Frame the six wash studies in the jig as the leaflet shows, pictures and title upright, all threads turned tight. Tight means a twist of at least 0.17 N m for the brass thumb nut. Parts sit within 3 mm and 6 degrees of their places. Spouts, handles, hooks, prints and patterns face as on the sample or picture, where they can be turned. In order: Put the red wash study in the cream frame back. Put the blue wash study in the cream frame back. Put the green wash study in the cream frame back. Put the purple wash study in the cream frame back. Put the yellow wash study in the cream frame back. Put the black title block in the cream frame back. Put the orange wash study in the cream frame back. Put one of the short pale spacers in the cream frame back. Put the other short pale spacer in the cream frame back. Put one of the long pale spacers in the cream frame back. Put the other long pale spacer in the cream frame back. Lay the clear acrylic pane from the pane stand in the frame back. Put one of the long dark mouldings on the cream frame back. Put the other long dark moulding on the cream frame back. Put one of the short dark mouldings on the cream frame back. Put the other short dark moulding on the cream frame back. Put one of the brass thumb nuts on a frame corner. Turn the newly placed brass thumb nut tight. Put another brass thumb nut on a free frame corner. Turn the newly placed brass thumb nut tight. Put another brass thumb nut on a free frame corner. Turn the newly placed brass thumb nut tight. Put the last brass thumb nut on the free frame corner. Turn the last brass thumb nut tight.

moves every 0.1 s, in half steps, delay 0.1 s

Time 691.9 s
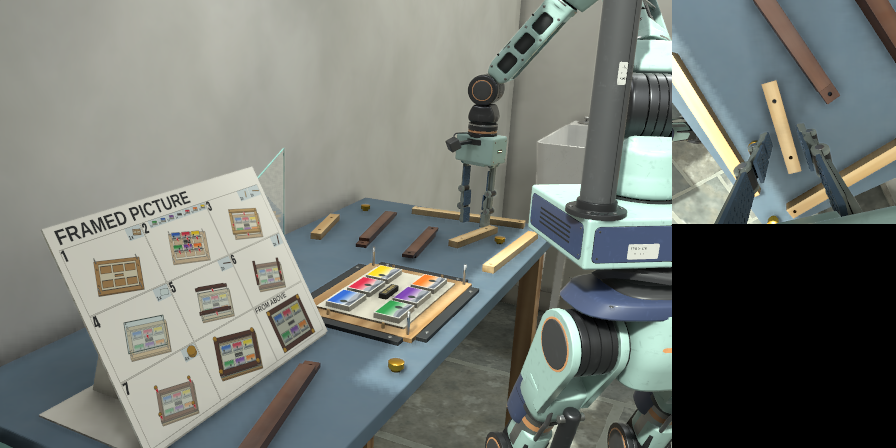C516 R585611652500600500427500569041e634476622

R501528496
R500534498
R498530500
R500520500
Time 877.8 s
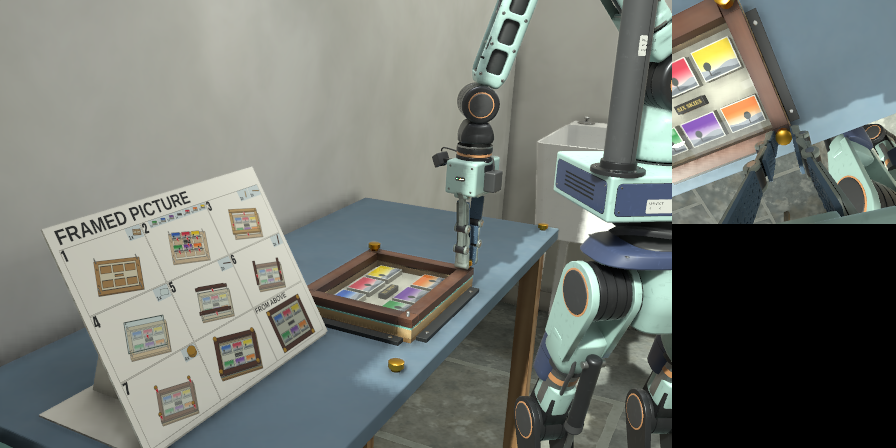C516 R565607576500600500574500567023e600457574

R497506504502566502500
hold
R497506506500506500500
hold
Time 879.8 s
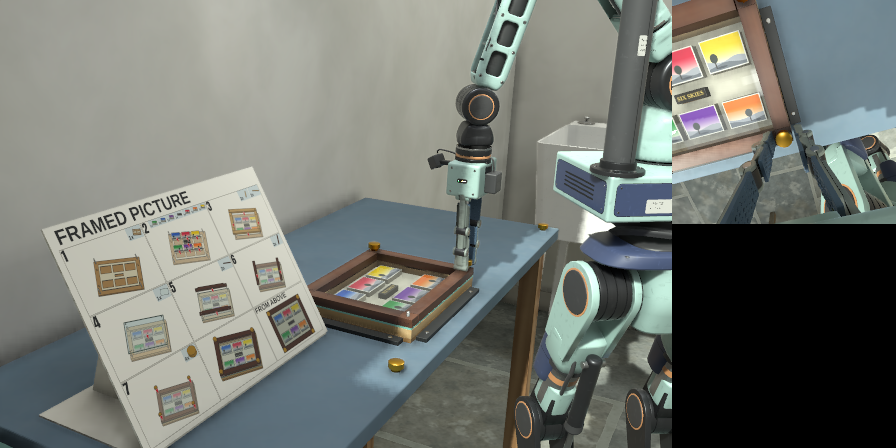C516 R564608576499600501531499595031e598457580

R500498498500392500500
R500498498500392500500
R500500500500392500500
R500500500500392500500
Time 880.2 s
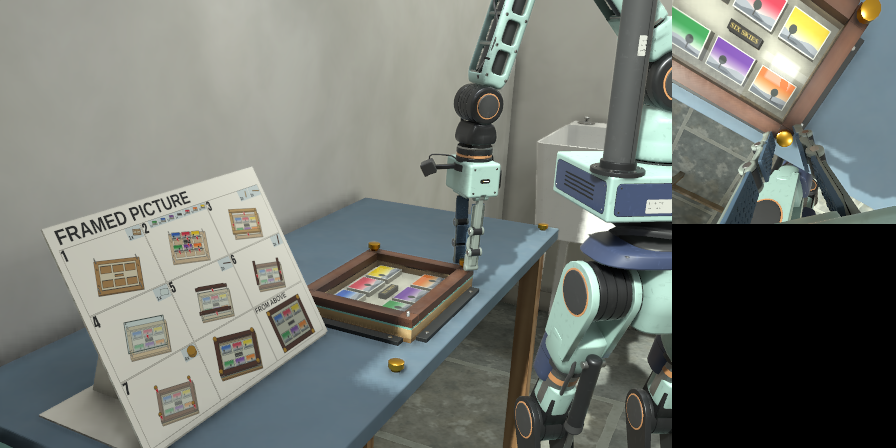C516 R565608576499600501451499587031e597457587

R500500500500392500500
R500500500500392500500
R500500500500394500500
R500500498500392500500
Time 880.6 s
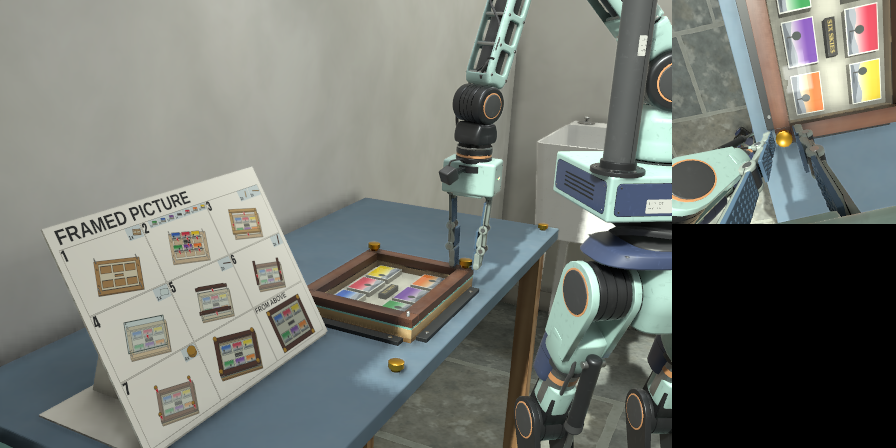C516 R565608576499600501403499524031e596458595

R500500498500390500500e495508534
R500500500500390500500
R500498500500392500500
R500498500500392500500
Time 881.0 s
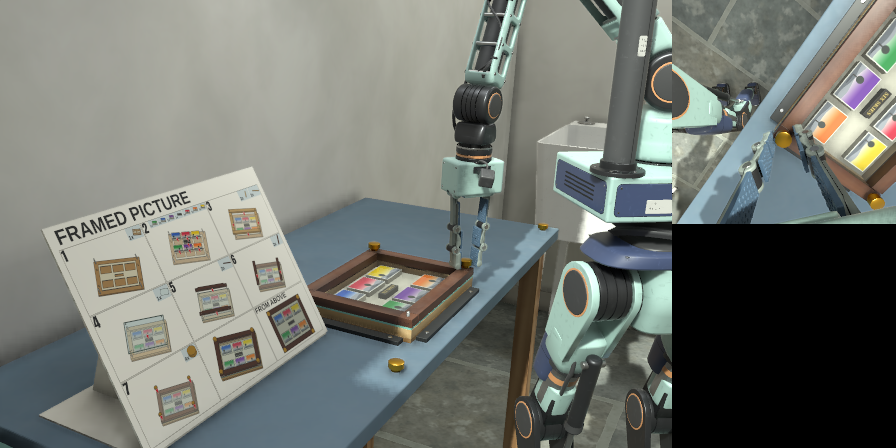C516 R565608576500600501417500445031e595460603

R500500500500390502500
R498500500500390502500
R500500500500392500500e494516540
R500500500500396500480
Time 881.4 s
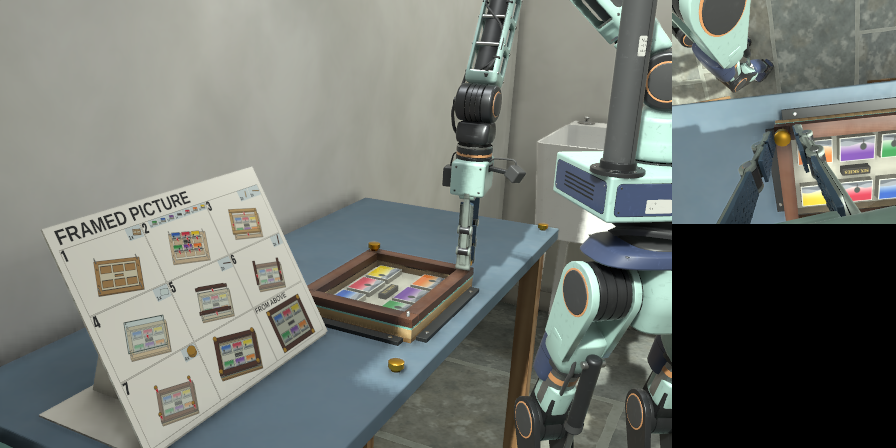C516 R565608576499600501484501401031e594463612

R500500500500428500500
R500500500500472500500
hold
hold
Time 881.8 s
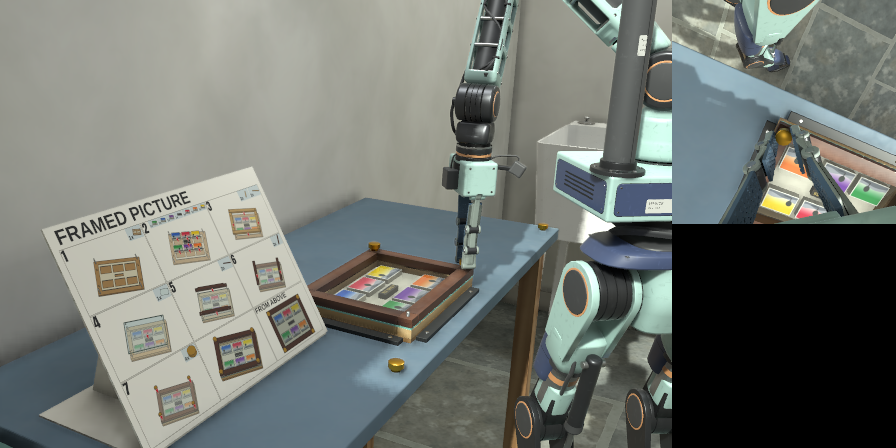C516 R565608577499600501517501401023e593465616

hold
R498500498498544500500
R500500498498588500500
R500500498500606500500
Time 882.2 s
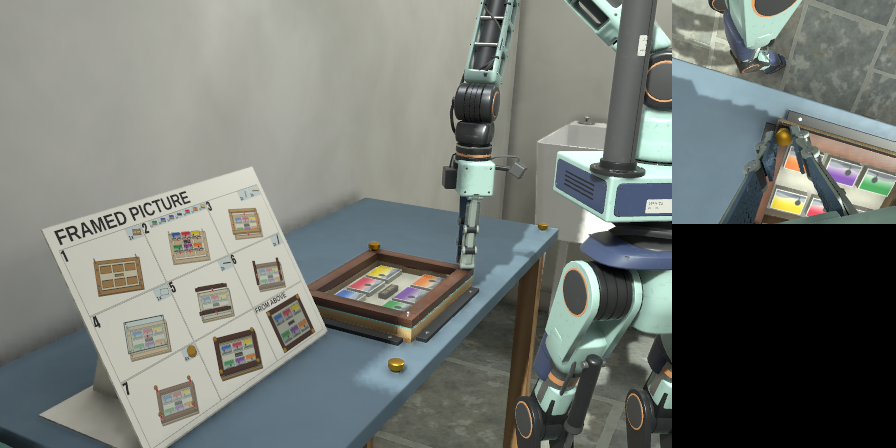C516 R565608577499600501485501401023e594464613

R501502496500604500500
R501502496498606500500
R501502496498606500500
R499502496500608500500
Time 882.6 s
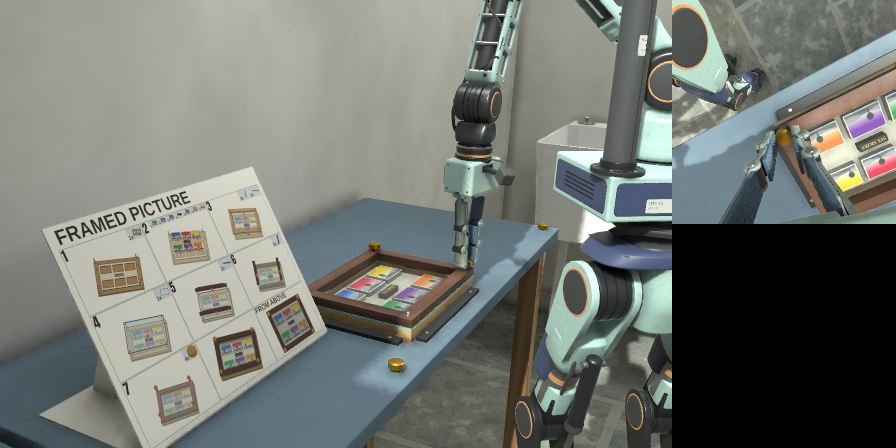C516 R565608577499600501420500441023e595460604

R499502496500604500500
R499502496498606500500
R499504496498608500500
R498504498500604500500
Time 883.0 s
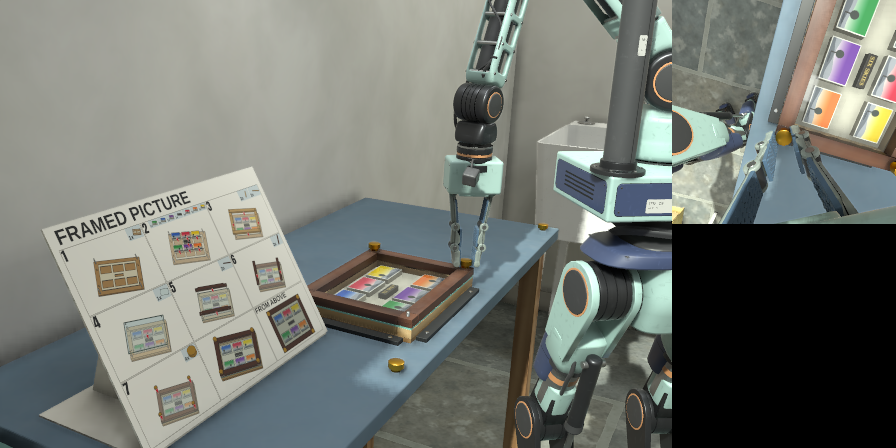C516 R565608577499600501401499514023e596458596

R498504498500606500500
R498504498498606500500
R498504498498608500500
R496504497500606500500
